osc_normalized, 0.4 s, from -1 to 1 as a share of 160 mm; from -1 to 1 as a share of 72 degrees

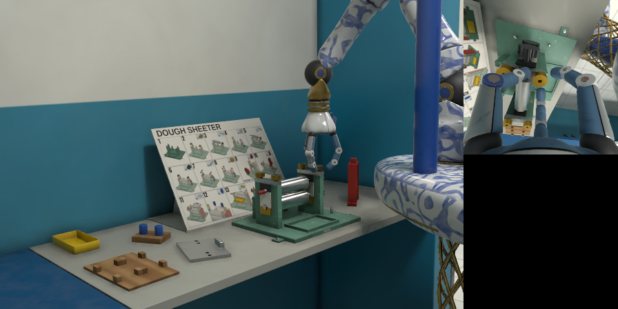R 241 293 153, 0 0 -100, -97 -25 0, 39, tips 0 -28 147, 23 14 146, -24 14 147. Base. Camera -1122 774 407, 97 -17 -15, -18 -98 -3

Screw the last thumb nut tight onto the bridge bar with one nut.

[0.002, -0.003, 0.001, 0.001, -0.007, 0.565, 0.45, 0.000, 0.000, 0.000, 0.000, 0.000, 0.000, 0.000, 0.000, 0.000, 0.000, 0.000, 0.000]
